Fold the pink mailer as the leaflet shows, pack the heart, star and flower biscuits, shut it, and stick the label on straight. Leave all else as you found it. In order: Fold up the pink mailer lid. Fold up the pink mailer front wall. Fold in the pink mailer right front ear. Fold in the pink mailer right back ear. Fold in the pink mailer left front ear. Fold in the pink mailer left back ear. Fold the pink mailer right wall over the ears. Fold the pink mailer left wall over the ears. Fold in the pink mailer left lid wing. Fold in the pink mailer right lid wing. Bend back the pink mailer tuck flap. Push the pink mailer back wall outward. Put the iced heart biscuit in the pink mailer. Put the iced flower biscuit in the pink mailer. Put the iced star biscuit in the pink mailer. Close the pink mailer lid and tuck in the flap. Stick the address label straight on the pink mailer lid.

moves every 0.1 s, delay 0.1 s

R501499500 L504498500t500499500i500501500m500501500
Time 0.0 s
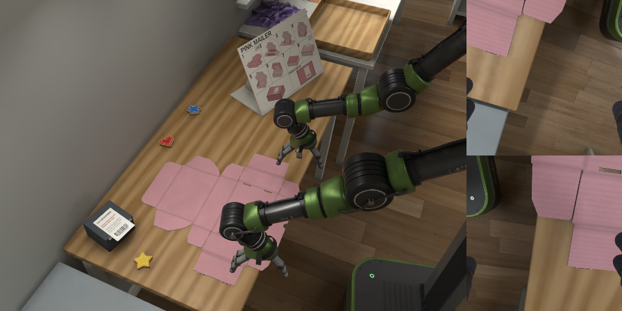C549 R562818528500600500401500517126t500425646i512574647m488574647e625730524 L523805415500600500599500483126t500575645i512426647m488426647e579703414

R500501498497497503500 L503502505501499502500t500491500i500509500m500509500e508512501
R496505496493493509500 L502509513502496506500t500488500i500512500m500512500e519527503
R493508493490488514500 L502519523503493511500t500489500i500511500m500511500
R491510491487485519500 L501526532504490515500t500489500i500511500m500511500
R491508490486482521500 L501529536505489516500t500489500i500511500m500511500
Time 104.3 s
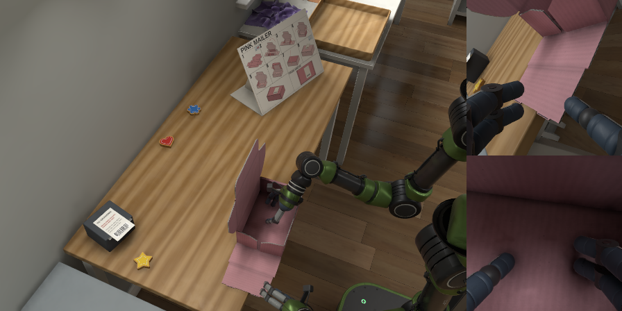C549 R535837489453588512514493599056t500463645i512536646m488535646e644815487 L533830412443538573567573515037t500528646i512473647m488474646e635816385

hold
hold
L499510500502499498500
Rm500503502 L499521500505497496500
L499532500508496494500
L497536501510496493500
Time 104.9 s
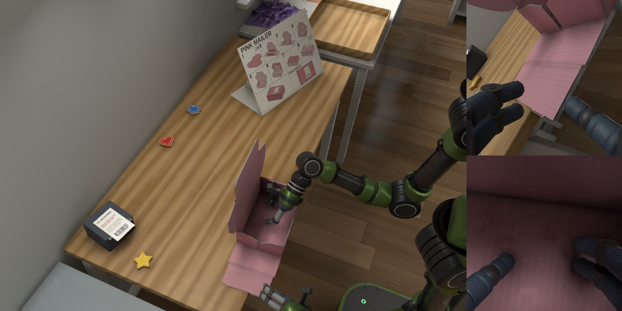C549 R535837489453588513513493599056t500463645i512536646m488535647e644815487 L533834412443537573569570518037t500528646i512473647m488474646e635816386

L489528503510496494500
R501512501 L481517506509495495500
L476507507508495496500
L477501508507496497500
Rm500503502 L483499506
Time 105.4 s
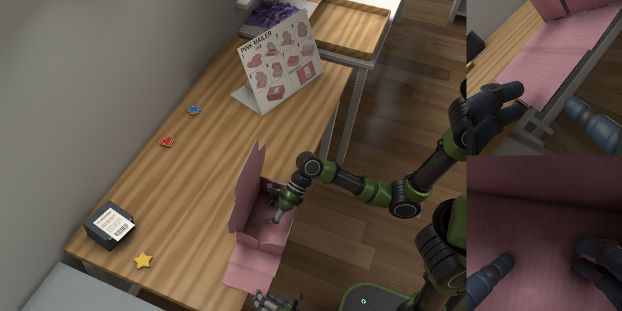C549 R535837489453588512513493599056t500463645i512536646m488536647e644815487 L527842413441531574572562531037t500528646i512473647m488474646e632817385

L490497504503499499500
Rm500504502 L496488502503498499500
L500477502505497498500
L502466504507495496500
L502460506510495493500
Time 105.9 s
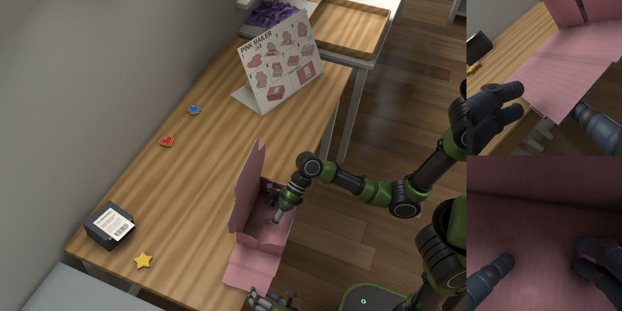C549 R535837489453588512513493599056t500463645i512536646m488536646e644815487 L524838414439528574572559537037t500528646i512473647m488474646e629817384

L503459510513495488500
Rt500498501 L503461514517495483500
L503466518518495478500
L504472520519495475500
Rt500497500 L505478522519495472500
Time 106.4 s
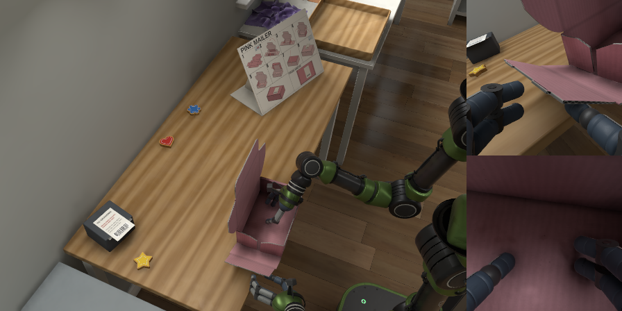C549 R535837488453588512513493599055t500463646i512536646m488536646e644815487 L525823419438526574578535552038t500528646i512473647m488474646e629817384

L506482523519495470500
L506486523517496470500
L507490523515497471500
L507494523513496470500t500501500
L508496523513495468500
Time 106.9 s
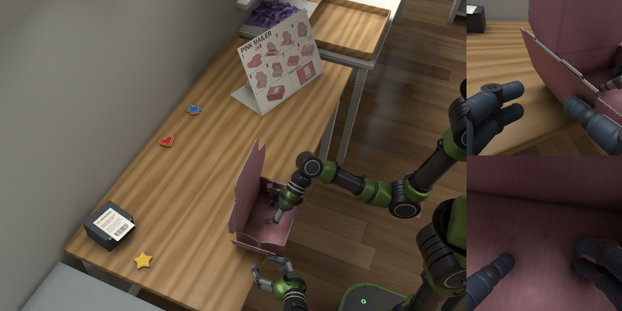C549 R535837489453588512513493599056t500463645i512536646m488536646e644815487 L528817427445531577579490560037t500527645i512473647m488474646e628817384

Rm500504503 L509498522512494466500
L510500521512494465500
Rt500497501m500505503 L510501518510493467500t500501500
L509502517509493468500
L510503516507493468500
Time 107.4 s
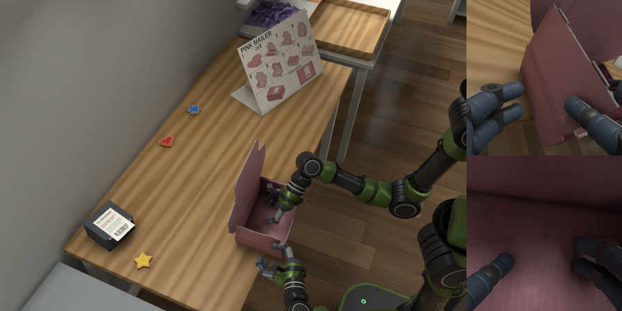C549 R535837488453588512513493599056t500463646i512536646m488536647e644815487 L531817435454541579560448561037t500527645i512473647m488474646e630817383

Rm500505502 L510503517506492468500
L509504520501492471500t500502500
L508504523494492475500
L505503526485494485500
Rt500498500 L502503527478496495500
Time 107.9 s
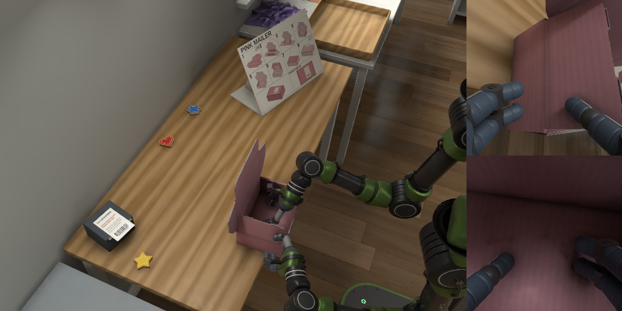C549 R535837488453588512513493599056t500463646i512536646m488536647e644815487 L535818442465555576528429565038t500528645i512473647m488474646e633817382

L499503526475498503500
L496506524476499507500t500502501
L494509522478500510500
Rt500497500 L491512520481501511500
L489513518484501510500t500502501
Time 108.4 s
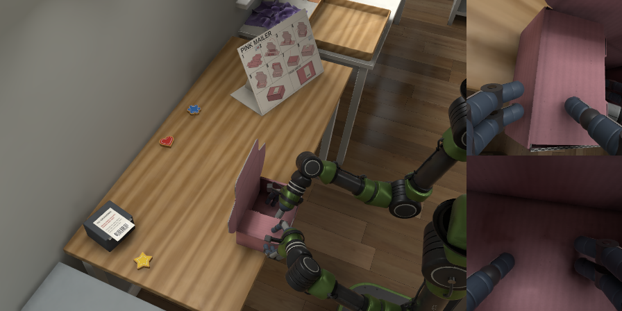C549 R535837488453588512513493599056t500463646i512536646m488536647e644815487 L534821451461574555529453584038t500528645i512473647m488474646e628817380

L488514515485501508500
Rm500505502 L489514512483500507500
Rt500498500 L491514510481500508500t500500501
L494513508478500508500m500501501
L497512507477500509500t500498500
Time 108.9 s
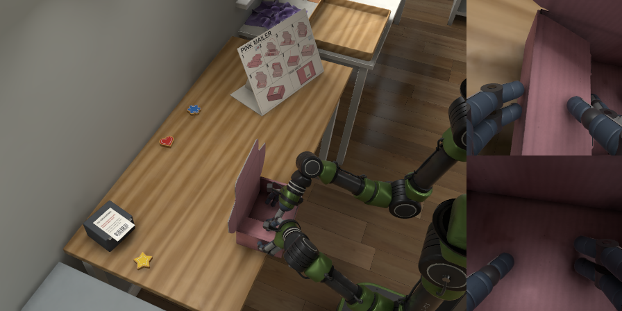C549 R535837488453588512513493599056t500462645i512536646m488536647e644815487 L530826455452580537533477592041t500530646i512473647m488472646e622818382

L498511506476500509500
L498512505476500509500t500498499
Rt500499500 L498511504478500509500t500498500
L498510503480500508500t500498500
L499507502486500505500t500499500
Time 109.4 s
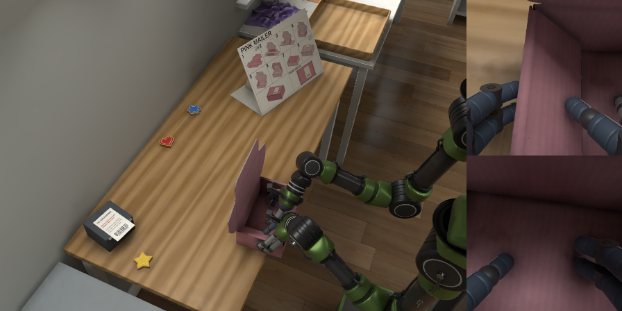C549 R535837488453588512513493599057t500462645i512536646m488536646e644815487 L529830457443581512534510593038t500528646i512472647m488473647e617817385

Rm500506502
L499503501496500501500i500502499m500500499
hold
hold
Lt500501500i500503500
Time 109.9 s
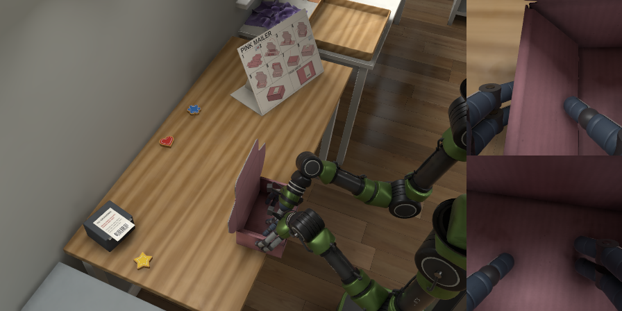C549 R535837488453588512513493599056t500463645i512536646m488536646e644815487 L529831457440580504533521592038t500527646i512472646m488473646e616817387

Lt500499500i500501500m500504500
L499503500i500500501
L498504499499500500500m500504500
L497504498t500494499i500505499m500503499
Rt500499500 L496504498498500500500t500484495i500513497m500511497
L495504498t500475490i500520494m500518494
Rt500500501 L495503498t500476489i500520493m500519493
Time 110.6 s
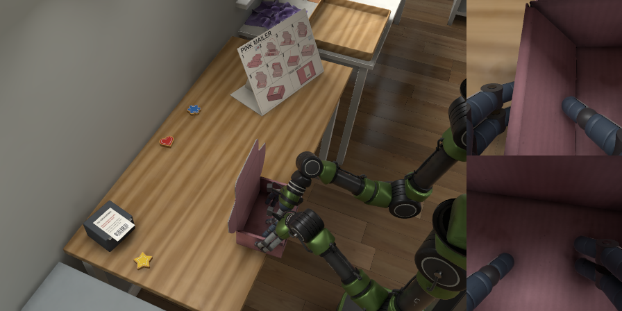C549 R535837488453588512513493599057t500462645i512536646m488536646e644815487 L528831456440580503533522592031t500524645i512474646m488477646e616817387

L496503498499501500500t500481492i500522493m500520493
L496503498t500485494i500521493m500520493
Rm500505502 L496504498502501499500m500519494
L496504498506500498500m500517494
Rt500499500m500505502 L496505497509500496500
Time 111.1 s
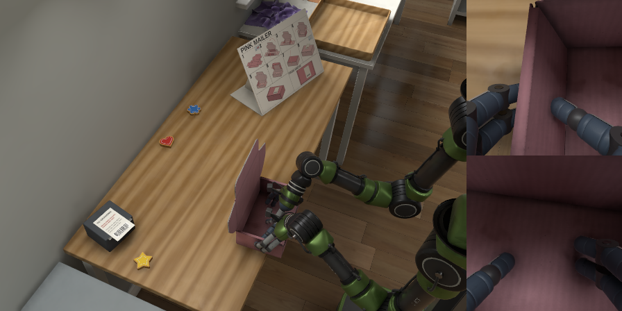C549 R535837488453588512513494599056t500463646i512536646m488536646e644815487 L527832455440580503534523591015t500514642i512480645m488483644e616817387

L496505496510500496500
L495505496511500495500t500483493i500517494
L495506496511500495500
L495506495511500495500i500514495
L495507495511500495500
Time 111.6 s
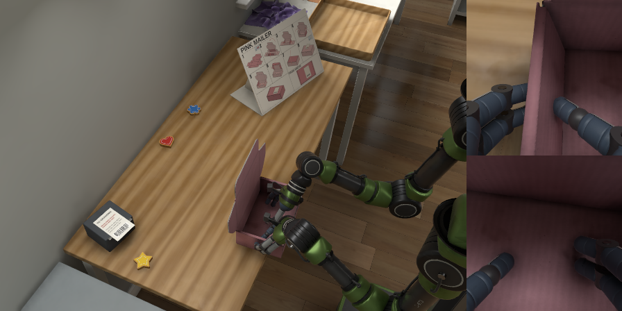C549 R535837489453587512513494599056t500462646i512536646m488536646e644815487 L527832454444581514535509593014t500516643i512483644m488485644e617817385

L495507495511499495500
L495507495511499495500t500480491i500511497m500513496
L495507495
Rt500501499 L495506496505499498500t500479490i500508497
hold
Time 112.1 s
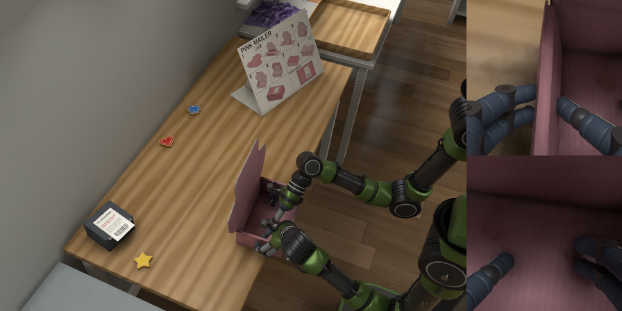C549 R535837489453587512513494599057t500462646i512536646m488536646e644815487 L527832454448582526535493593014t500518643i512487643m488486643e619817384

hold
Rm500507503
Rt500500501
Li500506498m500511496
L495506497503499498500
L495506496507499497500
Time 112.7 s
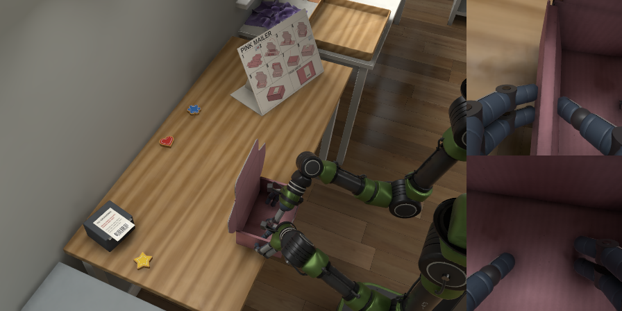C549 R535837489453587512513493599055t500463646i512536646m488535647e644815487 L527832454449581527535491593014t500518643i512487643m488487643e620818383

L495506496510499495500
Rt500499500 L495506496511499495500
Rm500508502 Lt500476489i500505499
L496505497505499498500
Lt500477490i500503500
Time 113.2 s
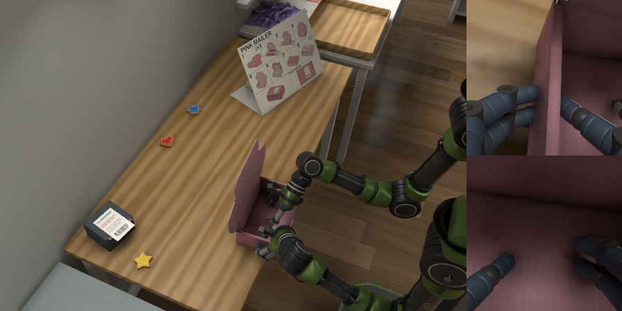C549 R535837489453587512513493599055t500463646i512536646m488535647e644815487 L527832453452580536535479591014t500519643i512488643m488487643e621818383

hold
Lt500476488
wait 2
Rm500508502 L496505498497498501500
Rt500498499 L496506498492498503500
L496506498489499504500
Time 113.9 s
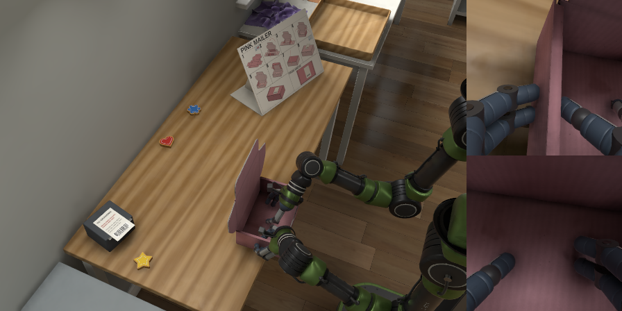C549 R535837489453587512513493599055t500463646i512536646m488536647e644815487 L527832453452580536535480592014t500519643i512488643m488487643e621818383

Rt500498500 L496507499487499504500t500477490i500504499
Rt500500501m500509502 L496508498486499504500i500510496m500512496
L496509498485499505500
Rt500501500 L496510498485499505500
Rt500501500 L496510498485499505500
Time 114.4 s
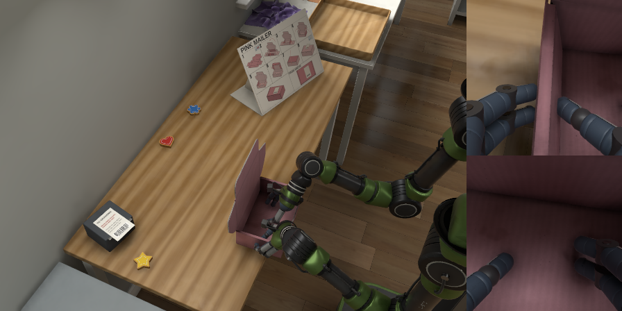C549 R535837488453587512513493599057t500462646i512536646m488536646e644815487 L527832454446581522535498593014t500518643i512487644m488487644e619817384

L496511497485499505500
Rt500501500 L496512497486499504500
L495511496493499501500
Rt500502500 L495511495500500498500
L494510494506500496500
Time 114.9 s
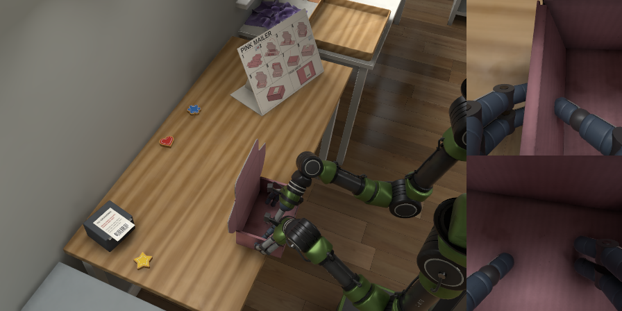C549 R535837489453587512513493599056t500462646i512536646m488536646e644815487 L527832454442581511534512593014t500516642i512484645m488486644e618817385

L494510493510500495500
L494509493511500495500
Rm500509502 L495509494512500494500
L495508494512500494500
Rm500510502 L495508495512499494500
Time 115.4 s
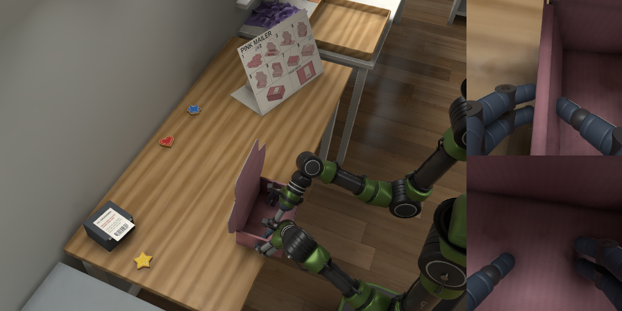C549 R535837488453587512513493599056t500463646i512536646m488536646e644815487 L527832454447581523535496593014t500517642i512486644m488486644e619817384

hold
hold
hold
L496507497
Rt500499500
hold
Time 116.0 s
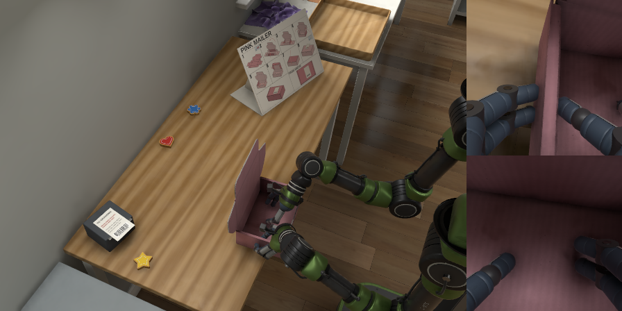C549 R535837488453587512513493599055t500464645i512536646m488536646e644815487 L527832453450581531535486593014t500518643i512488643m488487643e620818383

hold
L496508497496499501500
L496508498492499503500
Rm500509503 L496509498488499504500
L496509498486499505500
Rt500499500 L496510498485499505500
L496511498484499505500
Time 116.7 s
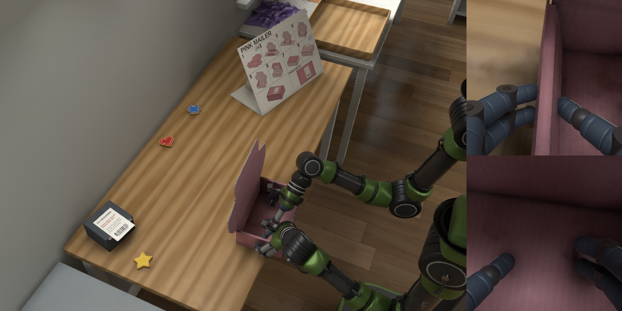C549 R535837488453587512513493599056t500463645i512536646m488536647e644815487 L527832454446581523535496594014t500518643i512487644m488487644e620817384

Rm500510502 L496511497485499504500
L496511497488499503500
L495511496495500501500
Rm500511502 L495510495502500498500
L495510494507500496500
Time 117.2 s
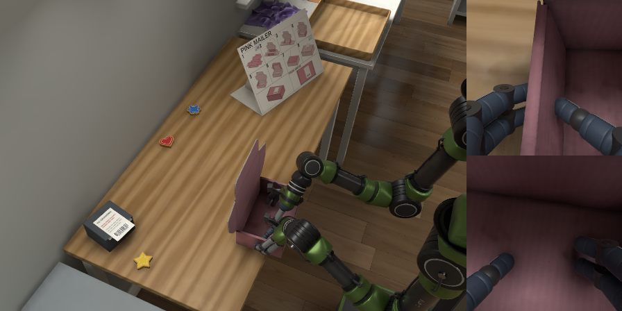C549 R535837489453587512513493599056t500463645i512536646m488535647e644815487 L527832454442581511534512593014t500516642i512484645m488486644e618817385

L495509493510500494500
L495509494512500494500
L495508494513500494500
Rm500511502 L495507494513499494500
L495507495513499494500
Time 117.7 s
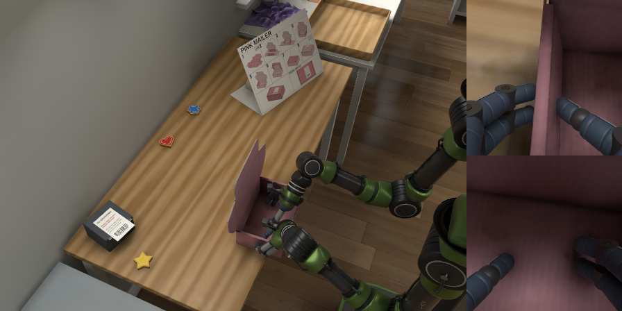C549 R535837488453587512513493599056t500463645i512536646m488536647e644815487 L527832454447581523535497593014t500517642i512486644m488486644e619818384

L495506495513499494500
L495506496513499494500
hold
L496505497506499497500
Li500507497
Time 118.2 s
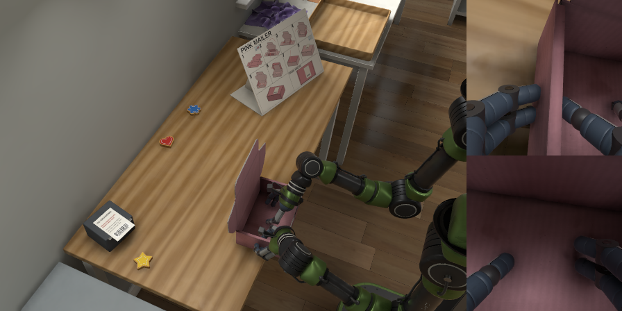C549 R535837488453587512513493599056t500463645i512536646m488536647e644815487 L526832453452580537534478591013t500518643i512489643m488487643e621818383

hold
hold
hold
L497505499496499501500
L497506499491499503500
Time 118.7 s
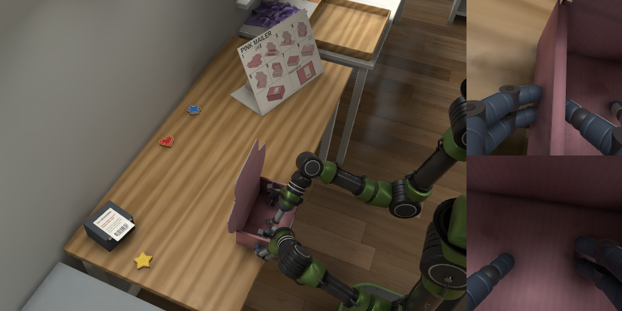C549 R535837488453587512513493599056t500463645i512536646m488536647e644815487 L526833453453579539534476591012t500518643i512490643m488488643e622818382

L497506500487499505500
Rt500500501 L497507500486499505500
L497508500485499505500
L497509499484499505500
L497509499484499505500
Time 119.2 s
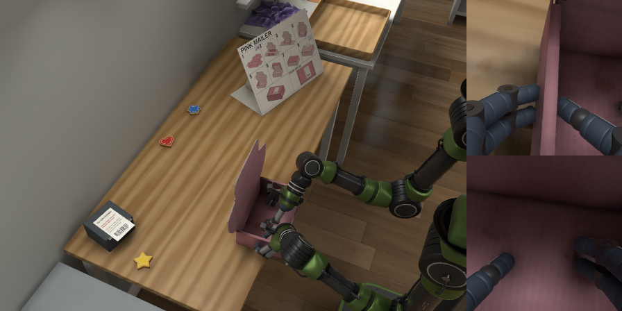C549 R535837488453587512513493599056t500463646i512536646m488536647e644815487 L526832453448581527535491593012t500517643i512488643m488488643e620817383

L497510499484499505500
Rt500500499 L497511498485499505500
L497511497487500504500
L496510496494500501500
L496509495502500498500
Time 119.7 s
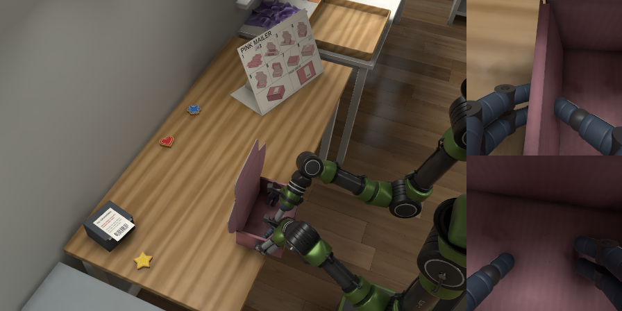C549 R535837488453587512513494599056t500463645i512536646m488536647e644815487 L527832454442581512534511593012t500515641i512485644m488487644e618817385

L496508494508500495500
L495507494512500494500
L495506494513500493500
L496506495514500493500
L496505495514499494500
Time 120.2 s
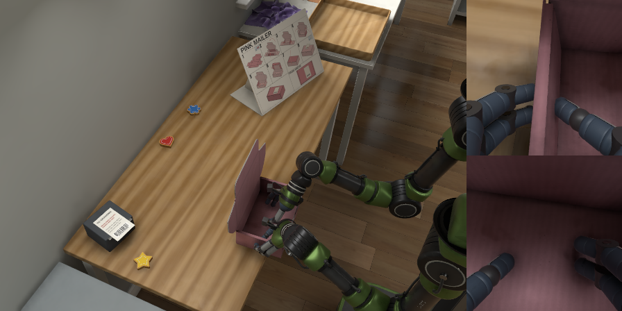C549 R535837488453587512513493599056t500463645i512536646m488536646e644815487 L526832454446582520535500594012t500516642i512486644m488487644e619818384

L496504495514499494500
L496503496514499494500
L496502496514500494500
hold
hold
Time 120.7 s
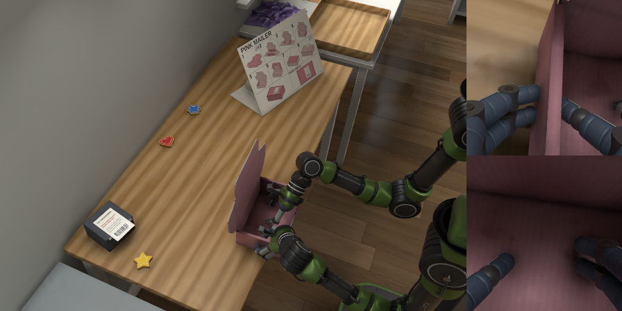C549 R535837488453588512513493599056t500463645i512536646m488536646e644815487 L526832453453580537534478591011t500517643i512490643m488488643e621818383

L497502498503499499500t500479490i500505498
Rt500500501m500510502
hold
hold
L498503499496499502500
